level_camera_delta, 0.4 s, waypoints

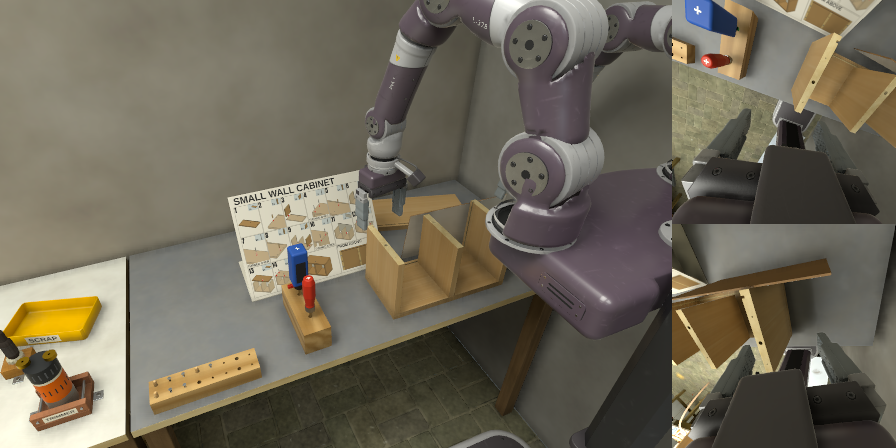R 493 618 1024, -27 96 -10, 89 29 36, 90. L 93 530 791, 0 100 0, 84 0 55, 90. Base. Camera 1659, -1 57 82, 100 2 0

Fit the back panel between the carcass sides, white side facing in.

R501504510508481499448 L500500502500500500500 B500500500
